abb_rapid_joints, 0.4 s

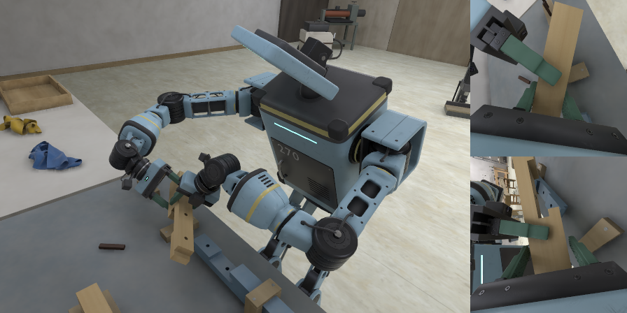R joints 110 40 -93 77 -33 80 -18, 503 -128 144, -43 74 -52, 49 -29 -82, 77. L joints 97 14 -71 100 -116 69 -48, 511 -98 143, 27 -57 -77, -70 44 -57, 44. Torso joints 424. Base. Camera 884 564 742, -57 -65 -50, -77 64 4
T_ROB_R: MoveAbsJ [109.7,39.8,-93.0,76.9,-33.3,80.4,-18.4], vmax, fine, tool0;
T_ROB_R: g_MoveTo 76.8;
T_ROB_L: MoveAbsJ [96.5,14.4,-70.6,99.8,-116.3,69.0,-47.9], vmax, fine, tool0;
T_ROB_L: g_MoveTo 43.8;
Set_torso [423.8];
Set_base [0.0,0.0,0.0];

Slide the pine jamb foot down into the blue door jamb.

T_ROB_R: MoveAbsJ [112.9,40.0,-91.7,68.5,-35.0,88.6,-21.5], vmax, fine, tool0;
T_ROB_L: MoveAbsJ [96.3,15.0,-70.3,101.1,-116.2,69.4,-46.7], vmax, fine, tool0;
T_ROB_L: g_MoveTo 33.8;
Set_base [-0.1,0.1,0.0];
